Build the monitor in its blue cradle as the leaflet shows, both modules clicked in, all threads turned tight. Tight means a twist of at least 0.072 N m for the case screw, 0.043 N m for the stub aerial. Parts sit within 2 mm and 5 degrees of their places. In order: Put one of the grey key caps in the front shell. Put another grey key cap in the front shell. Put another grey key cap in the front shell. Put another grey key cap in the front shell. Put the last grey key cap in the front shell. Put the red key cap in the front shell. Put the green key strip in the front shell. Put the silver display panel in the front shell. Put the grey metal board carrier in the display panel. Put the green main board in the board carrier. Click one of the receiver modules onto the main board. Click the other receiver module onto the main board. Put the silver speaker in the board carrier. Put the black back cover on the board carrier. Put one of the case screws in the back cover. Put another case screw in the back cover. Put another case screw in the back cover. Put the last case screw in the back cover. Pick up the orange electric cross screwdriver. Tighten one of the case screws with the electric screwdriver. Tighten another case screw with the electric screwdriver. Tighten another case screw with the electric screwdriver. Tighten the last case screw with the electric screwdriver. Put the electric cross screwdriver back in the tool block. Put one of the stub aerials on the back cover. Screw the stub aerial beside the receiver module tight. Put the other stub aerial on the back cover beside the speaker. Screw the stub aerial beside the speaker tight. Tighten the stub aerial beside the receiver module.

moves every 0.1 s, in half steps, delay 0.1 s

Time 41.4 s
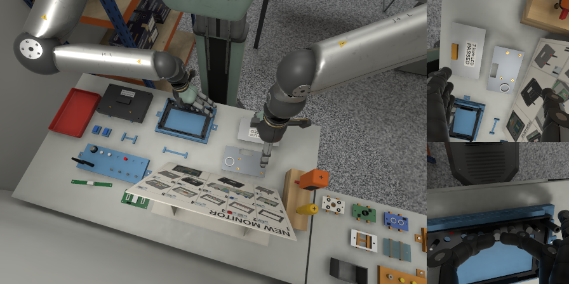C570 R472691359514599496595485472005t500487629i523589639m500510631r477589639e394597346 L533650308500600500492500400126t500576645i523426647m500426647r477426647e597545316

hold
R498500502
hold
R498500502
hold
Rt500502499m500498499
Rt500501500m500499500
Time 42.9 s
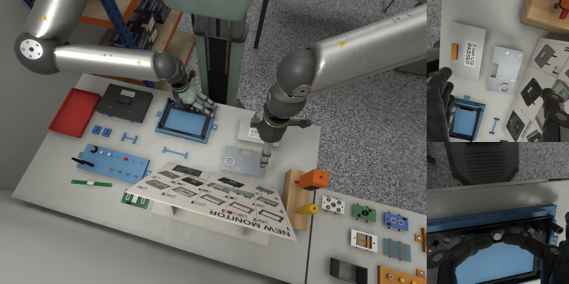C570 R472691359514599496595485472011t500484629i523599632m500513631r477599632e393597346 L533650308500600500492500400126t500576645i523426647m500426647r477426647e597545316

R498476502
R498480502i500501499r500501499
hold
hold
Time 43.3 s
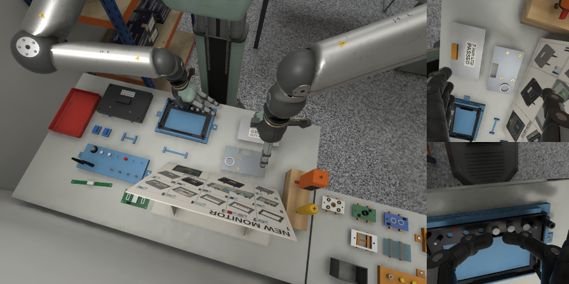C570 R472687359514599496595485472011t500484629i523602630m500514631r477602630e393595345 L533650308500600500492500400126t500576645i523426647m500426647r477426647e597545316

hold
R496478501t500499500m500502500
R489456496500498500500
R463458480500492500500
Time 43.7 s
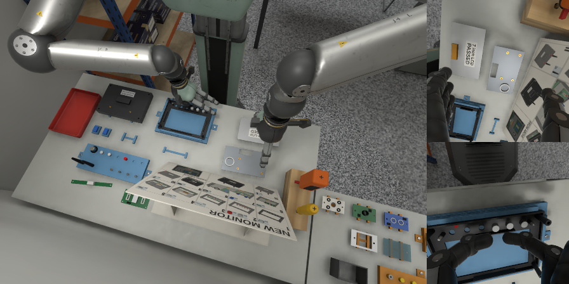C570 R471683358514599496595485473013t500484629i523603629m500515631r477603629e392592345 L533650308500600500492500400126t500576645i523426647m500426647r477426647e597545316

R434472462500486500500t500499500m500501499
R417486451500484500500
R410494447498484500500e423462556
R410498447498484500500e431464557
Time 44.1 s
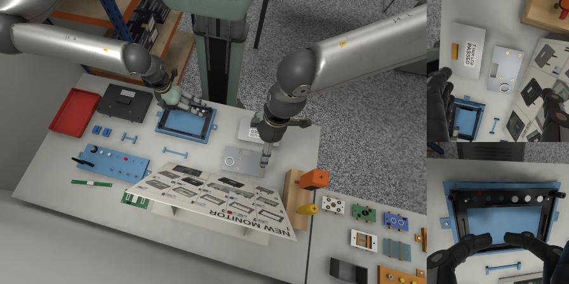C570 R455679348515599498598485484015t500483629i523603629m500516630r477603629e376583355 L533650308500600500492500400126t500576645i523426647m500426647r477426647e597545316

R412500448500482500500e443470554
R414500448500482500500e452476550
R412498446500484500500e463478543
R410498447500484500500e471478535
